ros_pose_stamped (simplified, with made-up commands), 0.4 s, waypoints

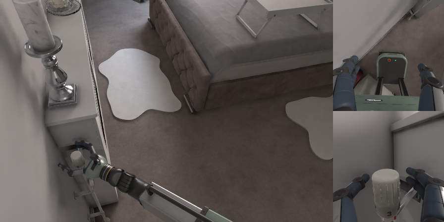R 858 -235 776, 100 5 1, 5 -100 0, 81, tips 0 -51 146, 12 46 146, -12 47 146. L 479 74 927, 1 0 -100, 0 -100 0, 126, tips 0 75 145, 12 -74 147, -12 -74 147. Camera 347 34 1612, 28 -59 -76, -88 -47 5
right_pose: {position: {x: 0.8578, y: -0.2347, z: 0.7756}, orientation: {x: -0.702, y: -0.018, z: -0.711, w: 0.018}}
right_gripper: {position: 0.0810}
right_thumb: {thumb_x: 0.0000, thumb_y: -0.0514, thumb_z: 0.1455}
right_index: {index_x: 0.0115, index_y: 0.0463, index_z: 0.1463}
right_middle: {middle_x: -0.0115, middle_y: 0.0470, middle_z: 0.1465}
left_pose: {position: {x: 0.4788, y: 0.0736, z: 0.9265}, orientation: {x: 1.000, y: 0.000, z: 0.003, w: 0.000}}
left_gripper: {position: 0.1261}
left_thumb: {thumb_x: 0.0000, thumb_y: 0.0752, thumb_z: 0.1454}
left_index: {index_x: 0.0115, index_y: -0.0741, index_z: 0.1465}
left_middle: {middle_x: -0.0115, middle_y: -0.0741, middle_z: 0.1465}

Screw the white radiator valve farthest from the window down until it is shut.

right_pose: {position: {x: 0.8559, y: -0.2428, z: 0.7732}, orientation: {x: -0.699, y: 0.088, z: -0.705, w: -0.087}}
right_gripper: {position: 0.0643}
right_thumb: {thumb_x: 0.0000, thumb_y: -0.0460, thumb_z: 0.1456}
right_index: {index_x: 0.0115, index_y: 0.0444, index_z: 0.1474}
right_middle: {middle_x: -0.0115, middle_y: 0.0439, middle_z: 0.1465}
left_pose: {position: {x: 0.4788, y: 0.0735, z: 0.9265}, orientation: {x: 1.000, y: 0.000, z: 0.003, w: 0.000}}
